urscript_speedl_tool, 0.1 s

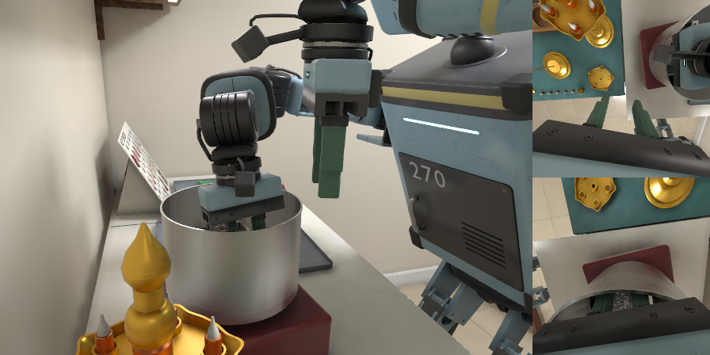R -17 277 500, 15 98 -10, -91 10 -41, 25. L 65 114 386, 0 100 0, 0 0 100, 40. Base. Camera 1261, 1 28 96, 100 -2 0

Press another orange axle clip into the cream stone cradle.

speedl(in_tool([-0.006, -0.021, 0.010, -0.29, -0.03, -0.04]), a=5) # right
rq_move(255) # right
speedl(in_tool([0.000, 0.000, 0.000, 0.00, 0.00, 0.00]), a=5) # left
rq_move(161) # left
set_base([0.000, 0.000, 0.00])
